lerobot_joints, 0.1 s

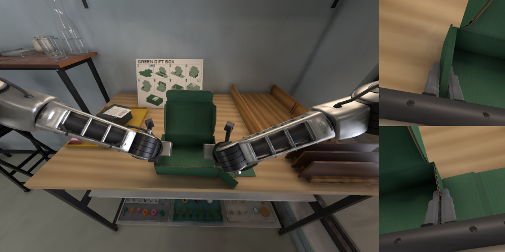R joints 95 30 -123 123 -150 76 -65, 457 -106 46, 70 -2 -71, -4 -100 -1, 2. L joints 100 31 -127 118 41 -62 106, 463 114 30, 58 -2 -81, -5 -100 0, 9. Torso joints 387. Base. Head 0 40. Camera 123 0 450, 77 0 -64, 0 -100 0
{"right_j1.pos": 94.6, "right_j2.pos": 29.6, "right_j3.pos": -122.7, "right_j4.pos": 122.7, "right_j5.pos": -150.0, "right_j6.pos": 75.6, "right_j7.pos": -64.8, "right_grip.pos": 2, "left_j1.pos": 100.0, "left_j2.pos": 30.7, "left_j3.pos": -127.1, "left_j4.pos": 118.5, "left_j5.pos": 40.9, "left_j6.pos": -61.5, "left_j7.pos": 105.9, "left_grip.pos": 9, "t1.pos": 386.7, "forward.pos": 0.0, "left.pos": 0.0, "turn_left.pos": 0.0, "pan.pos": 0.0, "tilt.pos": 40.1}

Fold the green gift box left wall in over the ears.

{"right_j1.pos": 94.5, "right_j2.pos": 29.6, "right_j3.pos": -122.8, "right_j4.pos": 121.9, "right_j5.pos": -149.3, "right_j6.pos": 75.0, "right_j7.pos": -65.1, "right_grip.pos": 0, "left_j1.pos": 95.6, "left_j2.pos": 31.5, "left_j3.pos": -126.0, "left_j4.pos": 116.6, "left_j5.pos": 38.0, "left_j6.pos": -60.8, "left_j7.pos": 104.6, "left_grip.pos": 7, "t1.pos": 384.6, "forward.pos": 0.0, "left.pos": -0.1, "turn_left.pos": 0.0, "pan.pos": 0.1, "tilt.pos": 40.1}
